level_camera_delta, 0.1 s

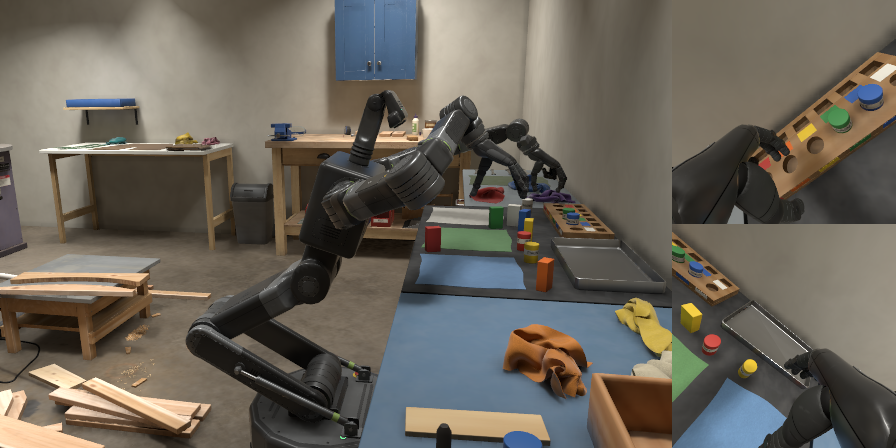R 403 266 1405, 0 100 0, 99 0 -17, 96, tips 15 -12 123, 21 106 124, 4 106 125, -13 107 122, -28 104 102. L 715 350 1911, 1 100 0, -97 0 25, 58, tips 15 -11 124, 24 -83 126, 6 -84 125, -10 -40 66, -22 -39 60. Base. Camera 459, 0 24 97, 100 2 0

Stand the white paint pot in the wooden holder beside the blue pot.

R500500500500500500500 L489501547500500500501t501501500i500499500m500501500r500500500l500500500 B500500500
